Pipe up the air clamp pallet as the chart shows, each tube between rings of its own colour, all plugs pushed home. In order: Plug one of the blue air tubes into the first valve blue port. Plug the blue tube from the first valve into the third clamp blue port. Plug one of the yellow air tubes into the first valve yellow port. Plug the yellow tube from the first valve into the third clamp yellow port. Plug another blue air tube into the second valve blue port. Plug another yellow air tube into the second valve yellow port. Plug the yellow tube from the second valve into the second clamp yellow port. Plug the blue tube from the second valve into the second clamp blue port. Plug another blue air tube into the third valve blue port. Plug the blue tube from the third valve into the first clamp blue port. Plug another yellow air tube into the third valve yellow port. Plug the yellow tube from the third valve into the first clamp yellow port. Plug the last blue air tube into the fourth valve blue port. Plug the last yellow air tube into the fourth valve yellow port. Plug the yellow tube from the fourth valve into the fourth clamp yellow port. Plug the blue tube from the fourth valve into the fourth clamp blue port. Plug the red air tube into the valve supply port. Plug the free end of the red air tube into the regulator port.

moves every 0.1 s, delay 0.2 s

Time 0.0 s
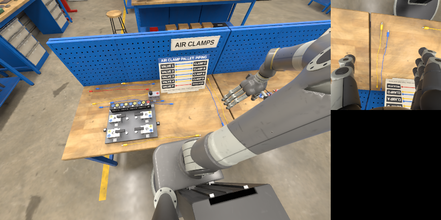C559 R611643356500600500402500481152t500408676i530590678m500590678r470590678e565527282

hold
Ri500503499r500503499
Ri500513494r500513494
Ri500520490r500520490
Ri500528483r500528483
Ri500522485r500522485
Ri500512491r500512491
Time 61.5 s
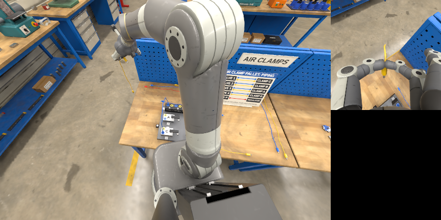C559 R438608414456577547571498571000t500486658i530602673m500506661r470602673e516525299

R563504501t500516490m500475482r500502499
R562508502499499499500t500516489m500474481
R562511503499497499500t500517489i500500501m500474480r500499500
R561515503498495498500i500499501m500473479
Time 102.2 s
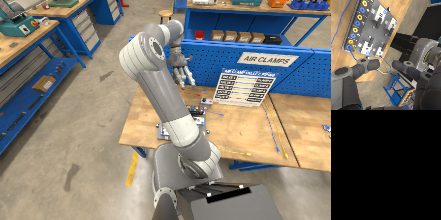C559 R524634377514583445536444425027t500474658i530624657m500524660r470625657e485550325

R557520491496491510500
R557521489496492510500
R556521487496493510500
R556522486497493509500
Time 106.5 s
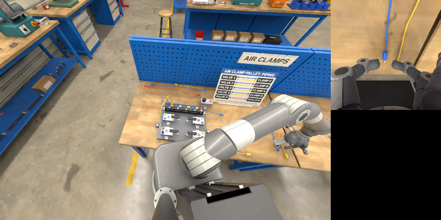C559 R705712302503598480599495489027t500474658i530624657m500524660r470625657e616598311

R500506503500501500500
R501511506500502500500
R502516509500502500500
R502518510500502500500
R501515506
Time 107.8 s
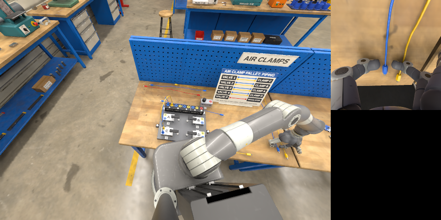C559 R706721306502598480599495486022t500476658i530624657m500521660r470625657e618607311

Rt500503500m500495500
Rt500503500m500495500
Rt500503500m500495500
Rt500504500m500495500
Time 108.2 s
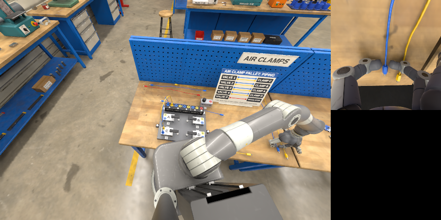C559 R706721306502598480599495486013t500479657i530624657m500515660r470625657e617607311

Rm500495500
Rt500504501m500495500
Rt500504501m500495500
Rt500504501m500495500
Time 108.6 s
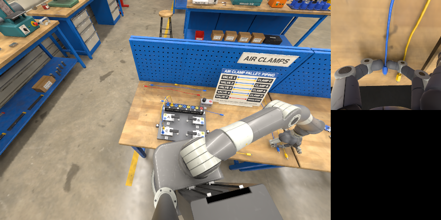C559 R706721306502598480599495486004t500483657i530624657m500510660r470625657e617607311

Rt500504500m500495500
Rt500504500m500495499
R500502499t500505500
Rt500509495i500497503m500484490r500497503
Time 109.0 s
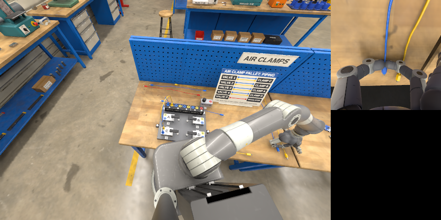C559 R706721306502598480599495486000t500486658i530624657m500507661r470625657e617607311

Rt500518488i500493506m500471477r500493506
Rt500524481m500462464r500493506
Ri500492506m500462465r500492506
Ri500492506r500492506
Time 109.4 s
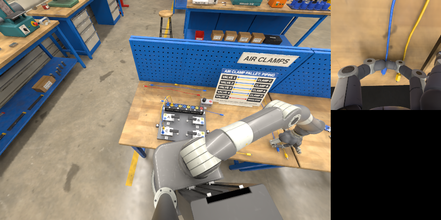C559 R706721306502598480599495486000t500488658i530619662m500506660r470619662e617607311

Rt500524482i500492506r500492506
Ri500492506r500492505
Ri500492506r500492505
Rr500492505
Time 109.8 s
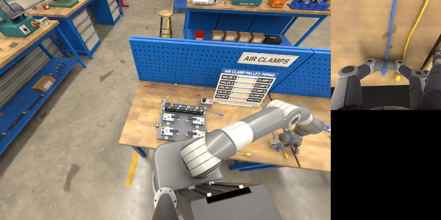C559 R706721306503598480599494486000t500488658i530616664m500506660r470610668e617607311

R498502500i500492506r500492505
Rr500493504
Rr500496502
hold
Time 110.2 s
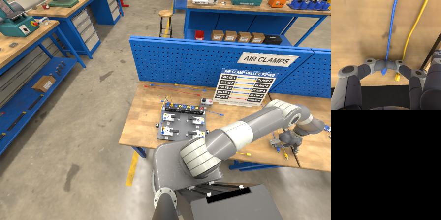C559 R706721306504598480599493486000t500488658i530615665m500506660r470601674e617606312

Rr500498501
R498496499r500498501
R498489499
R499481500t500523483i500495503m500464468r500498501
R500475500t500520485i500496503m500467473r500496502
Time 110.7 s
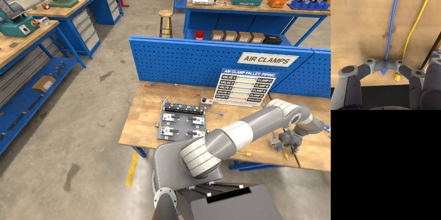C559 R706720306503598480599494486000t500488658i530611669m500506660r470598675e617605312

R500477500t500518488i500494504m500471478r500494503
R499484499t500515490i500492504m500475482r500494502
R499492500t500512492i500497501m500479486r500498501
R500497500i500501499r500500499
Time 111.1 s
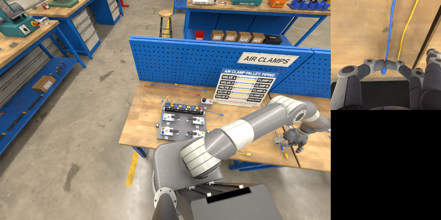C559 R706711306503598480599495486000t500488658i530605672m500506661r470594677e616599312

Ri500499500
Ri500496502r500501499
Ri500497501
Ri500497501r500502499
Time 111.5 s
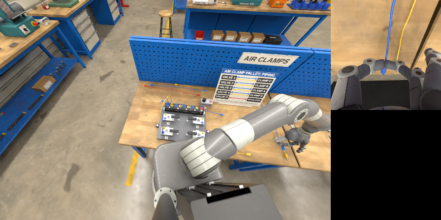C559 R706709306502598480599495486000t500487659i530601674m500506661r470592677e616598312

Ri500498501
Ri500497501
R500500499i500497501
hold
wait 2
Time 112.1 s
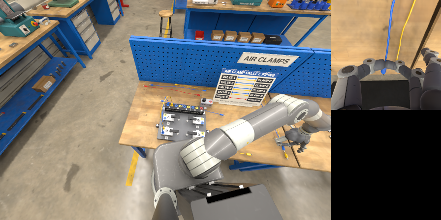C559 R706709306502598480599495486000t500487659i530595676m500506661r470594676e616598312

R500491499
R500481496
R500470490
R500464482
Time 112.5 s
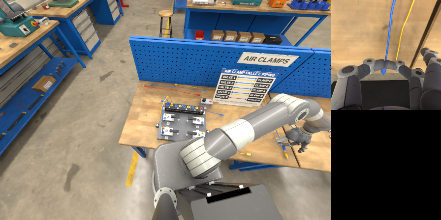C559 R706705305502598480599495486000t500487659i530594676m500506661r470594676e615595312

R502457472500497501500t500514491m500477484
R501454462500495501500t500513491m500479485
R501455457500495501500t500514491m500477484
R501456455500494501500t500517488m500474480
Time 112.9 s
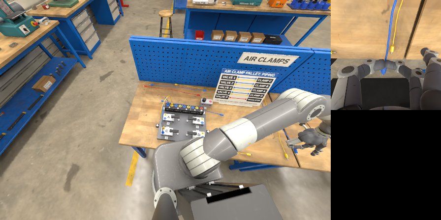C559 R706687293503598480599495490000t500487659i530594676m500506661r470594676e613582306

R498455458499493501500t500519486m500470476
R494451462499492501500t500521484m500467472
R488446474500492501500t500523482m500465468
R482443485500492502500t500526480m500462464
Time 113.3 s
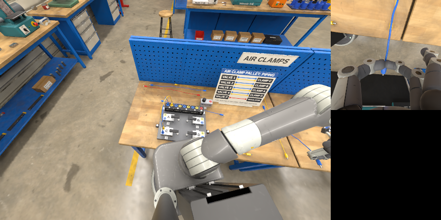C559 R706667275504598480600496501000t500487659i530594676m500506661r470594676e609568297

R477443498499491502500
R474445509499491501500m500462465
R471447518500491501500
R470448522500491502500
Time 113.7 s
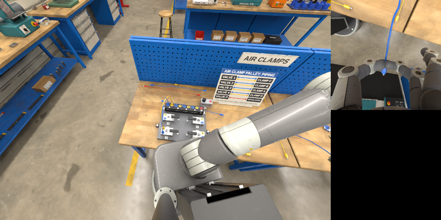C559 R696642272506598481599497515000t500488658i530594676m500506661r470594676e596551294

R470449524499490502500
R470450525499490502500
R469450526499490502500
R469450526500490502500
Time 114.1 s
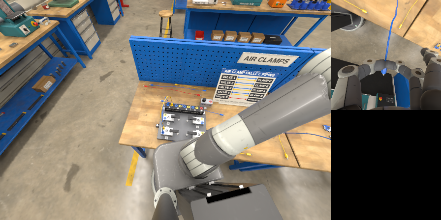C559 R683619282508598482595498530000t500488658i530594676m500506661r470594676e580537294

R469451528500490502500
R467453530499491502500
R465457533500491502500
R464462536501490502500
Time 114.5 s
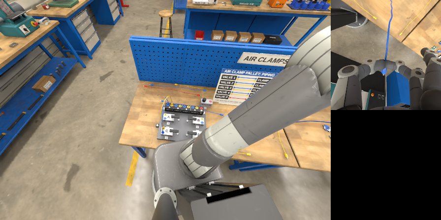C559 R669597293510598482590499544000t500488658i530594676m500506661r470594676e564529292

R463467539501491503500
R462472543502491503500
R461477546503491503500
R460481546503491504500
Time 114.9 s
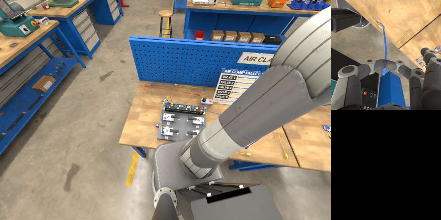C559 R653582310510599486582500557000t500488658i530594676m500506661r470594676e553524288

R459484547503492504500
R460487549503493504500
R460488549503493504500
R460488548504493504500
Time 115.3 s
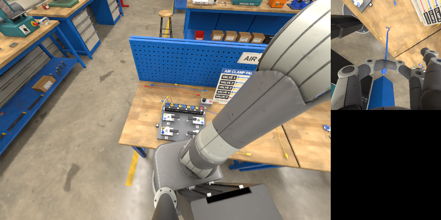C559 R635575330507599492574501567000t500488658i530594676m500506661r470594676e546522287

R460488548504494504500
R460488547504496504500
R460488547504498504500
R460488547504500504500
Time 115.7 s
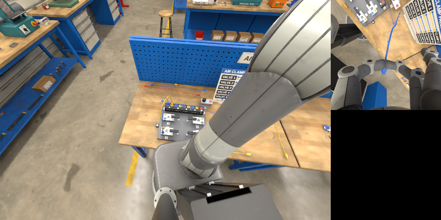C559 R617569351502600497568500574000t500488658i530594676m500506661r470594676e544522289

R461487547504500504500t500523483i500499500m500464469
R464488543504500504500t500525480m500462465
R478494526503500503500
R493498508i500501500
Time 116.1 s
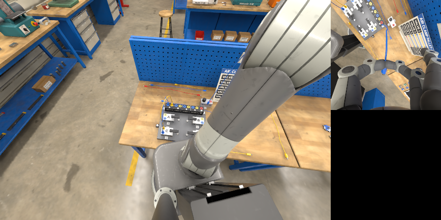C559 R599564372497600502567500574000t500488658i530593676m500506661r470594676e543524295

hold
Rt500523483i500499501m500465470r500498501
Rt500520486i500492503m500469475r500493503
Rt500517488m500473479r500491503
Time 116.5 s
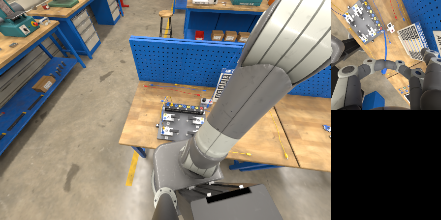C559 R597563374496600504567500574000t500488658i530594676m500506661r470594676e543524296

R501500500t500514491m500477484r500494502
Rt500513491i500501500m500479485r500501500
Ri500504499r500505499
Ri500505498r500505498
